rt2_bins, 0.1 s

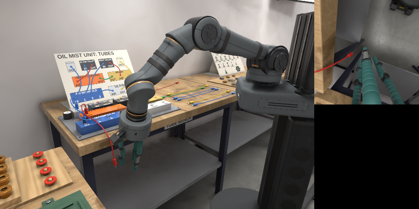R 517 388 752, 20 -15 -97, -90 -43 -12, 42. Base. Camera 253 963 1184, 26 -91 -33, -96 -28 0

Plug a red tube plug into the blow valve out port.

0 133 128 127 127 129 129 171 128 128 128
